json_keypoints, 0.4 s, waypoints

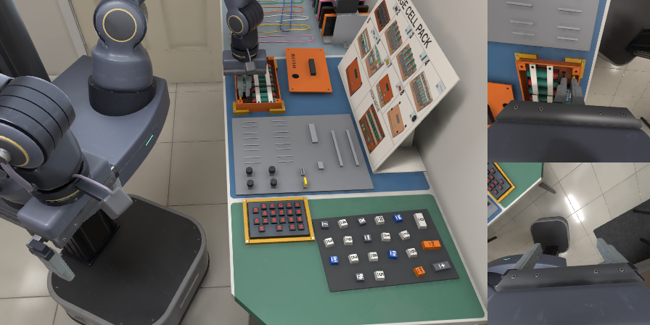R 327 -263 277, 0 0 -100, 0 -100 0, 110. L 295 349 49, 0 0 -100, -89 -46 0, 8. Base. Camera 629 -432 777, -25 58 -77, 92 40 1
{"right": {"points": [327.6, -262.4, 396.6, 327.2, -197.5, 276.6, 327.2, -327.5, 276.7]}, "left": {"points": [295.4, 349.1, 169.2, 282.9, 342.2, 49.3, 307.8, 355.0, 49.2]}, "base": [0.0, 0.0, 0.000]}

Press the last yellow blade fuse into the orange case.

{"right": {"points": [326.6, -262.6, 397.1, 326.5, -198.0, 277.0, 326.6, -328.0, 277.3]}, "left": {"points": [297.2, 349.6, 173.2, 282.5, 342.0, 53.5, 308.2, 355.2, 53.0]}, "base": [0.0, -0.1, 0.000]}
